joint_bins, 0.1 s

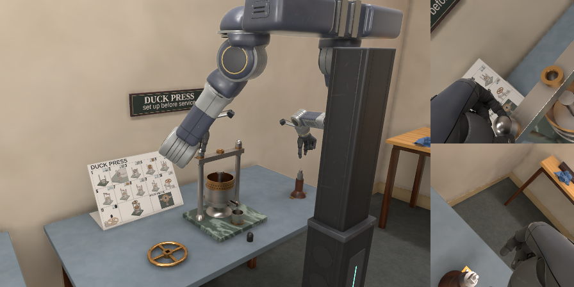R joints 77 33 -67 67 -3 -65 68, 428 -561 230, 0 1 -100, 23 -97 0, 31, tips 15 15 124, 15 79 125, 6 44 74, -10 40 66, -22 39 59. L joints 26 36 -74 92 13 -71 37, 505 23 333, 0 1 -100, -96 27 0, 11, tips 13 -29 124, 16 -66 125, 6 -44 68, -10 -40 60, -21 -40 55. Torso joints 835. Base. Camera -518 770 740, 75 -60 -28, -62 -78 2

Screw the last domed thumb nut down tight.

128 128 128 128 128 128 128 83 128 128 128 128 128 128 128 128 128 128 128 128 128 128 128 134 141 122 120 169 141 81 0 128 128 128 128 128 128 128 128 126 128 127 127 128 127 126 128 128 128 128
